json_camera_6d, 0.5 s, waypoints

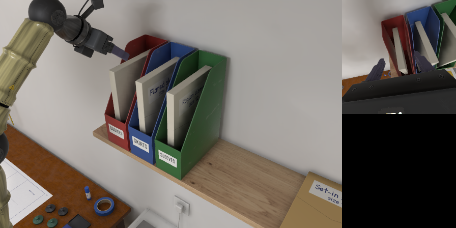R -161 -174 846, 46 18 87, 79 37 -50, 80. Camera 2195, -1 -81 -59
{"arm": {"position": [-0.161, -0.174, 0.846], "rotation": [0.406, -0.913, -0.031, 0.787, 0.367, -0.496], "gripper": 0.080}}

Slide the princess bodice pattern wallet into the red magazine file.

{"done": true}
